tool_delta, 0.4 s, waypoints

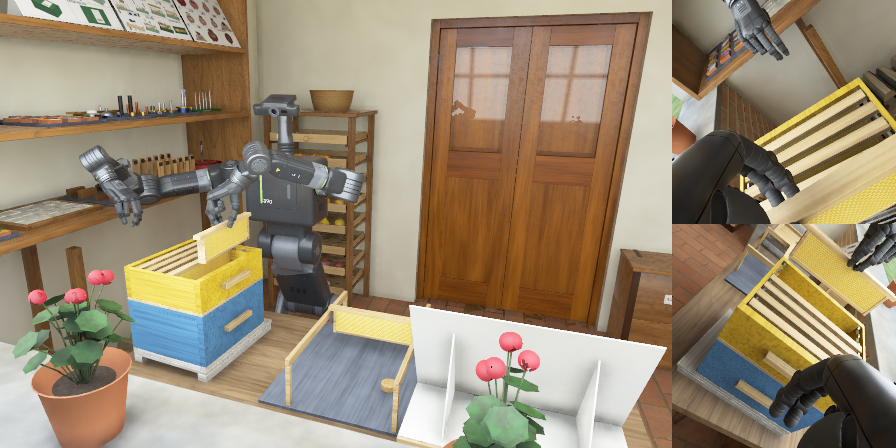R -661 425 1496, 0 100 0, 91 0 -42, 27, tips 15 25 124, 24 68 126, 6 68 126, -10 40 66, -21 39 60. L -312 373 1314, -5 100 1, 96 5 -27, 16, tips 13 -31 124, 23 -61 126, 5 -62 125, -10 -43 56, -22 -42 51. Base. Camera 785, 0 27 96, 100 -1 0

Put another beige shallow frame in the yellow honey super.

R500500500500500499500t500499500i500501500m500500500r500500499l500500500 L488459540501501516486t503473490i498516494m500513494r500501501l501502501 B500500500
